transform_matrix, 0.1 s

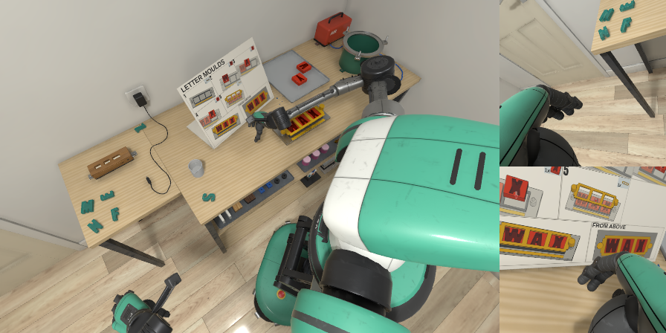R 432 -364 887, 22 17 -96, 58 -81 -1, 66, tips 15 7 125, 23 89 126, 6 88 125, -10 40 65, -21 40 59. L 469 332 971, 0 0 -100, -100 0 0, 96, tips 15 12 123, 21 -106 124, 4 -106 125, -13 -107 122, -28 -104 102. Base. Camera 210 215 1713, 19 -44 -88, -93 -37 -1
right matrix: 0.785 0.580 0.219 0.432 0.554 -0.815 0.171 -0.364 0.278 -0.013 -0.960 0.887; gripper: 0.066; thumb: 0.015 0.007 0.125; index: 0.023 0.089 0.126; middle: 0.006 0.088 0.125; ring: -0.010 0.040 0.065; little: -0.021 0.040 0.059
left matrix: -0.001 -1.000 0.001 0.469 -1.000 0.001 0.005 0.332 -0.005 -0.001 -1.000 0.971; gripper: 0.096; thumb: 0.015 0.012 0.123; index: 0.021 -0.106 0.124; middle: 0.004 -0.106 0.125; ring: -0.013 -0.107 0.122; little: -0.028 -0.104 0.102
base: 0.000 0.000 0.000

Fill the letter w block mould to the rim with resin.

right matrix: 0.546 0.814 0.195 0.479 0.753 -0.580 0.311 -0.319 0.366 -0.023 -0.930 0.890; gripper: 0.072; thumb: 0.015 0.003 0.124; index: 0.023 0.091 0.125; middle: 0.006 0.090 0.125; ring: -0.010 0.040 0.066; little: -0.021 0.039 0.059
